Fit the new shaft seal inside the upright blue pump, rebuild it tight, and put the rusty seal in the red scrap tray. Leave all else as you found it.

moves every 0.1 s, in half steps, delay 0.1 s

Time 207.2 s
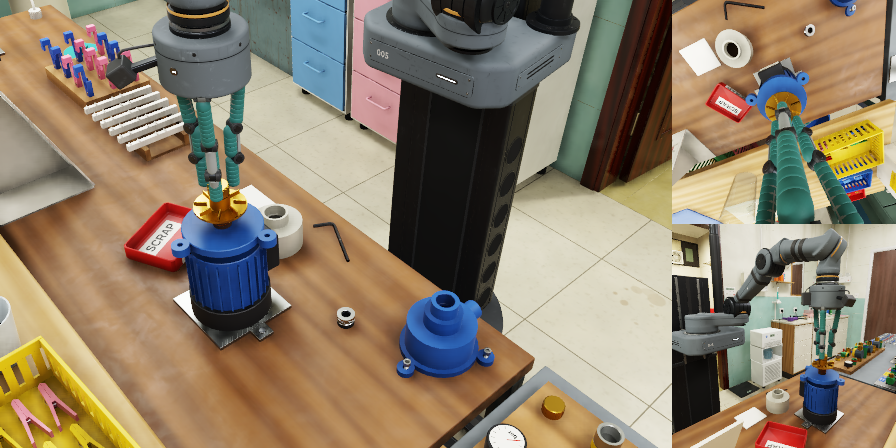C540 R465631425500600500596500473025e508559465

R500500504501380502500e499488503
R500500504500380500500
R500500504502380499500
R500500504503380501500
R500500504501380502500
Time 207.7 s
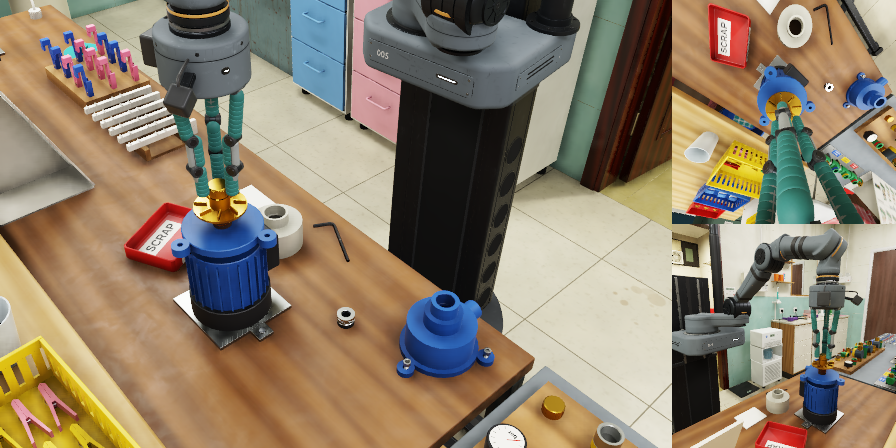C540 R465631425500600500566500575025e507555466

R500500504502380499500
R500500504502382499500
R500500504503382501500
R500500504503380501500e497494502
R500500504503380501500
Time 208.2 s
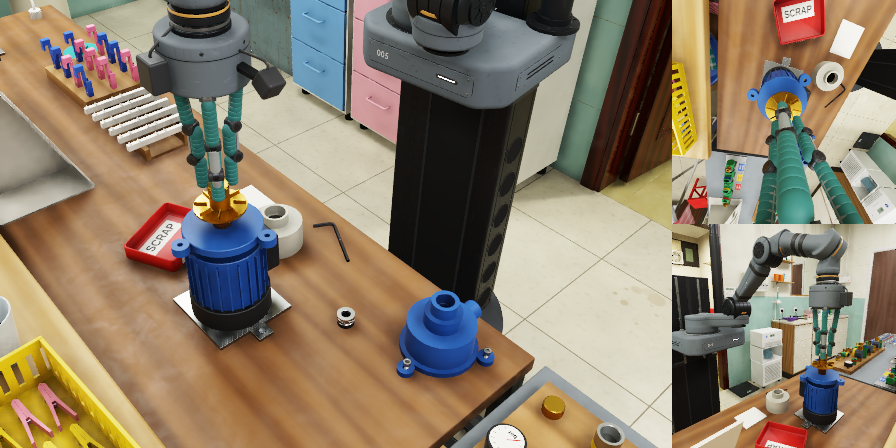C540 R465631425500600500462500592025e506551467

R500500504503380501500
R500500504503380501500
R500500504503380501500
R500500504503380501500
R500500504503380501500
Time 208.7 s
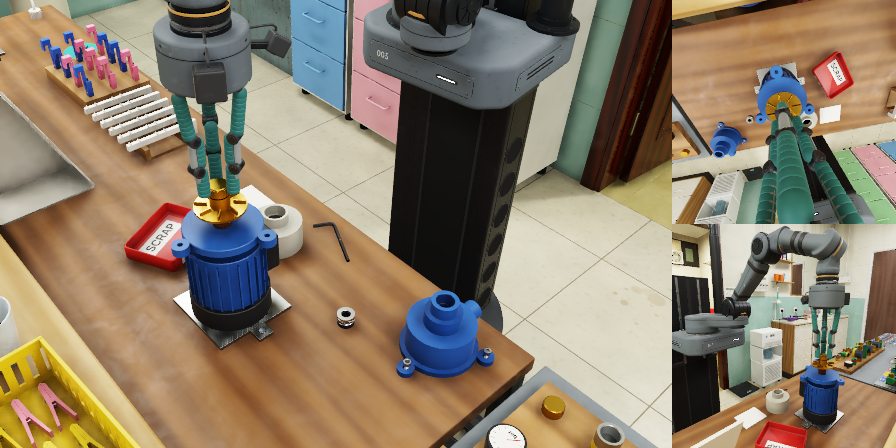C540 R465631425499600499400500505025e504548469

R500500504503382501500
R500500504503380501500e494498501
R500500504503380501500
R500500504504380502500
R500500504501380502500
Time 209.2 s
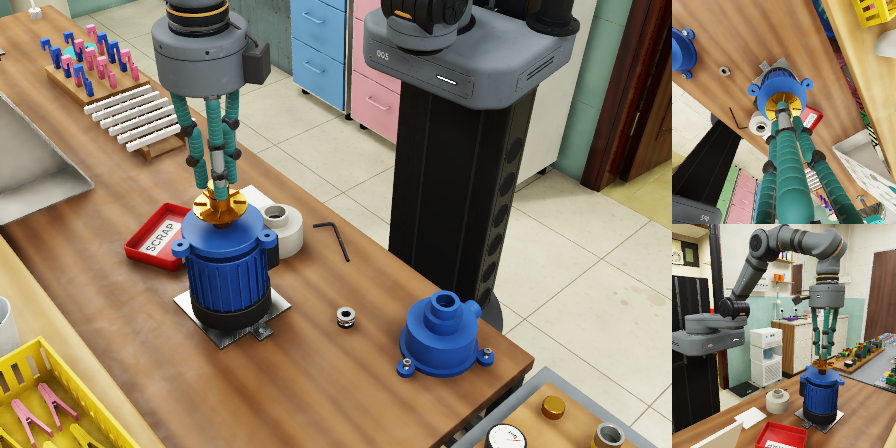C540 R465631425500600500452500412025e502546470

R500500504501408502500
R500500504501456502500
hold
hold
R501500502500500500500
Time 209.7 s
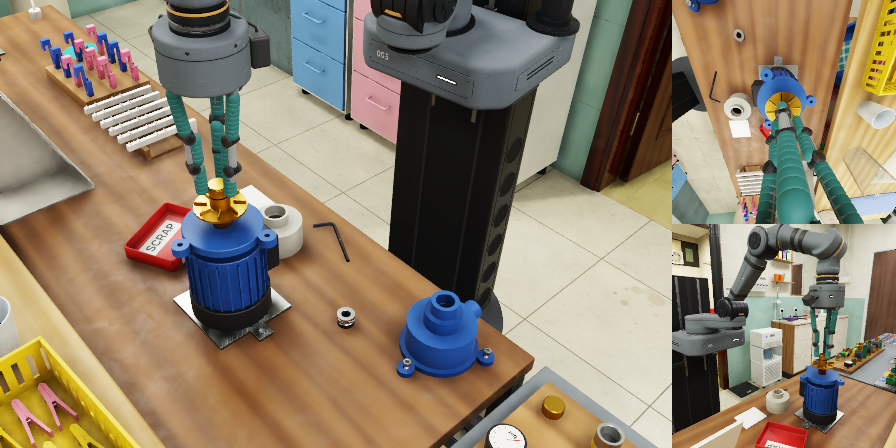C540 R465631425500600500491500400025e501546471

hold
hold
hold
R500500500500500500500
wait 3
R500500500500500500510
R500500500500500500506
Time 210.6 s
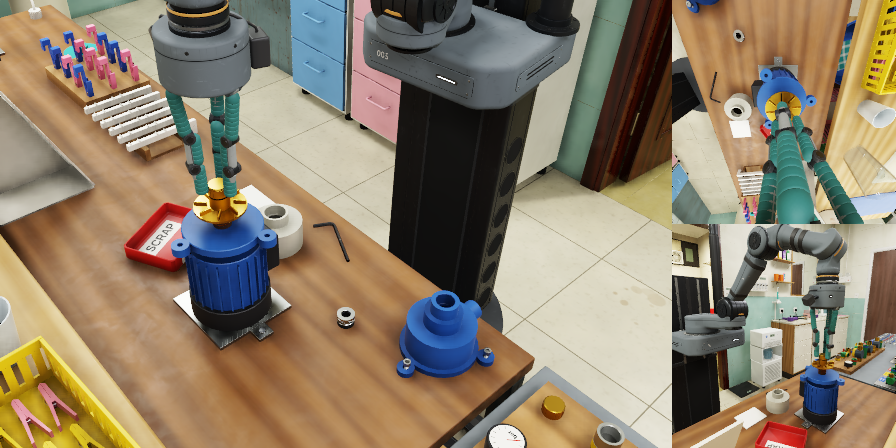C540 R465631425500600500490500400025e501546471

hold
hold
hold
R501500502500528500500
R499500503500574500500
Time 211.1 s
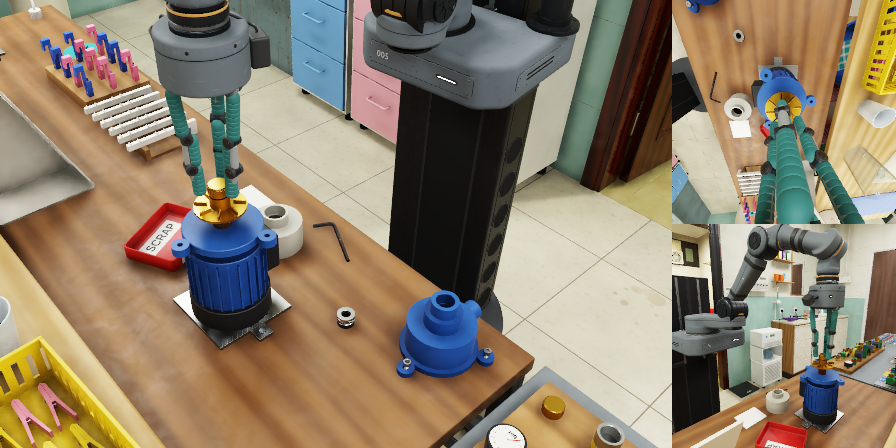C540 R465631425500600500487500401031e501546471

R501500502500606500500
R501500502500616500500
R501500502500616500500
R500500500499616498500
R500500500499618498500
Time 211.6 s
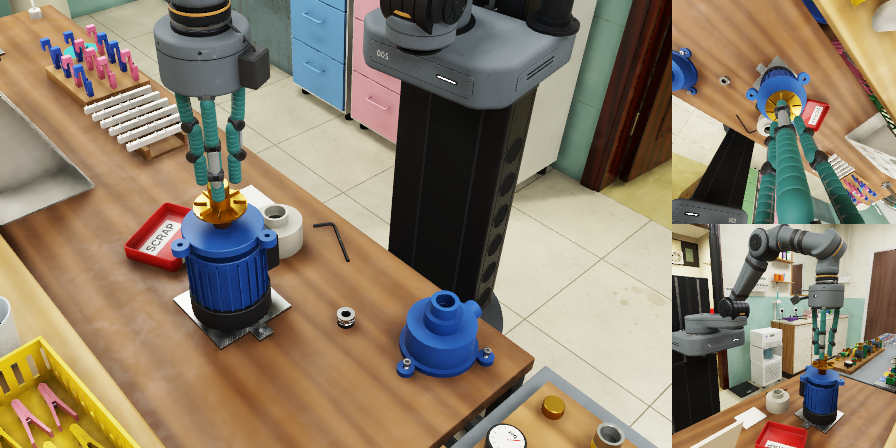C540 R465631426500600500409500458031e503547470

R500500500500618500500e513514490
R500500500500616500500
R502500499500616500500
R498500501500616500500
R498502501500616500500
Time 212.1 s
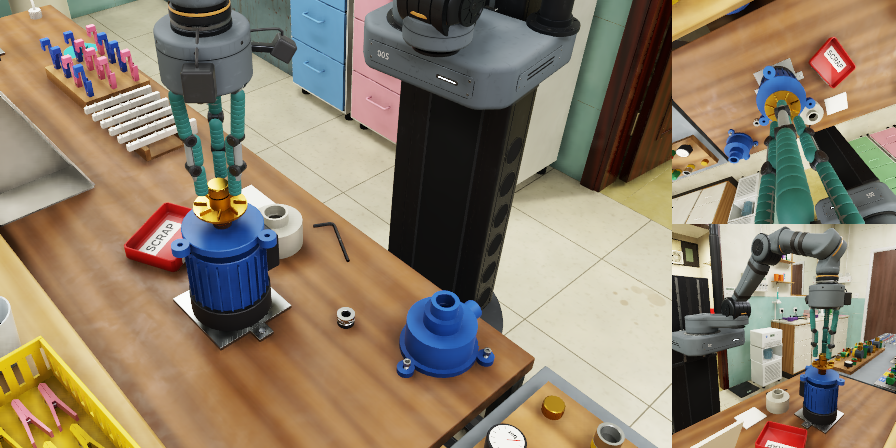C540 R465631426500600501423499564031e505550468

R500500500498616501500
R502500499498616501500
R500500500500616500500
R498500501499618498500e504518495
R498500501498618501500
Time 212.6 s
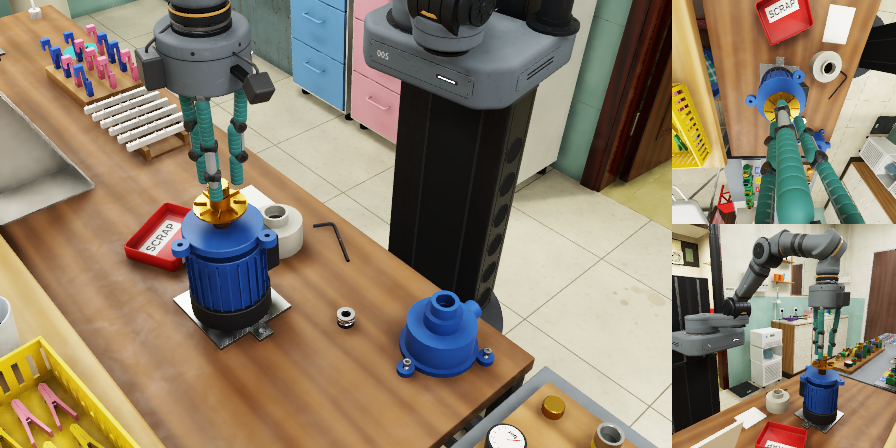C540 R465631425500600501524499597031e507553467

R502500499500618500500
R502500499500616500500
R500502500500616500500
R498500501500616500500
R500500500500616500500
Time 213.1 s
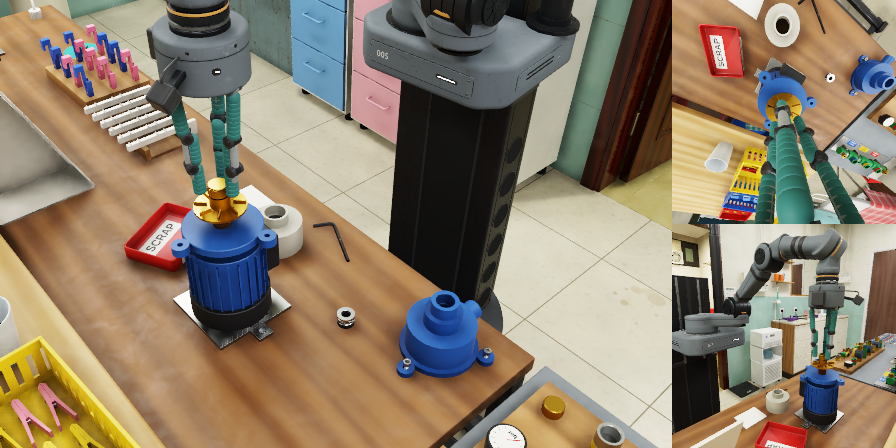C540 R465631426500600500598500521031e508557466

R500500500500618500500e505520497
R500500500500616500487
R500500500500586500500
R498500501500536500500
hold
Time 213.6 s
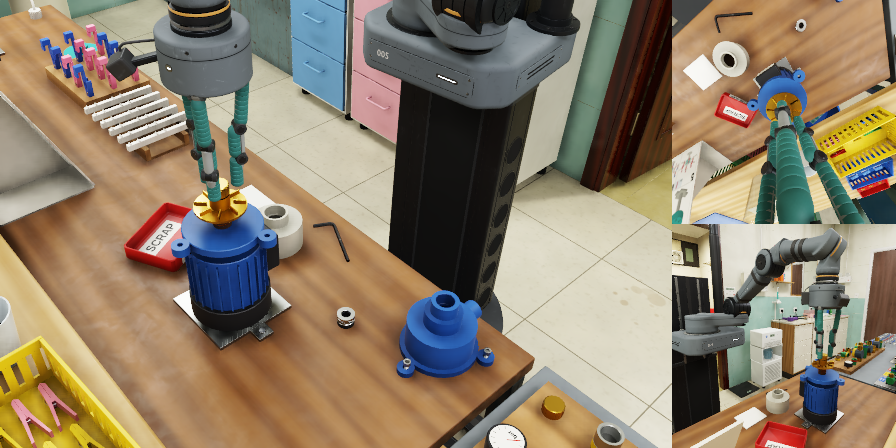C540 R465631425500600500574500433027e508560465

R499500505500500500500
R500500504
hold
R500500504502468499500
R500500504503420501504
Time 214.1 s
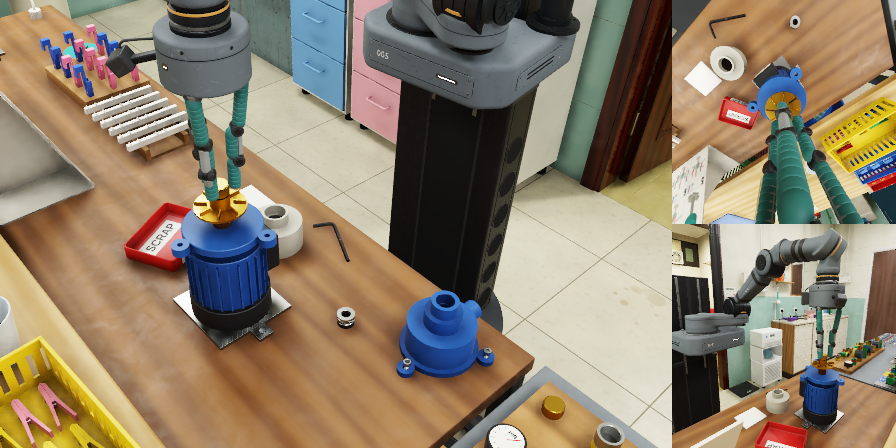C540 R465631425500600500575500434025e508560465

R500500504501390502500
R500500504501382502500
R500500504503380501500
R500500504503380501500e497488502
R500500504502380499500
